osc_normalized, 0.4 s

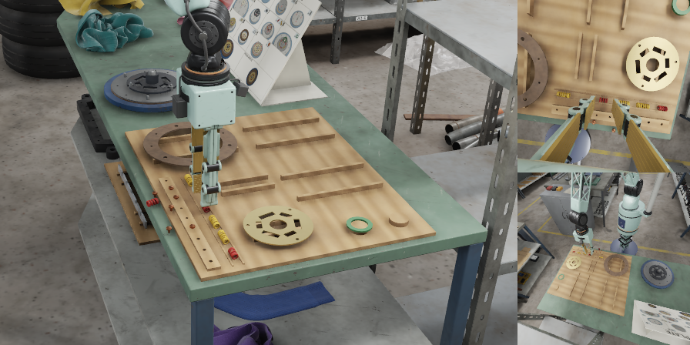R 714 208 64, 0 0 -100, 64 -77 0, 44. Base. Camera 1235 -1117 919, -26 83 -50, 95 32 4

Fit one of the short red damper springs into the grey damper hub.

[-0.003, 0.011, -0.119, 0.000, 0.000, 0.000, 0.64, 0.000, 0.000, 0.000]
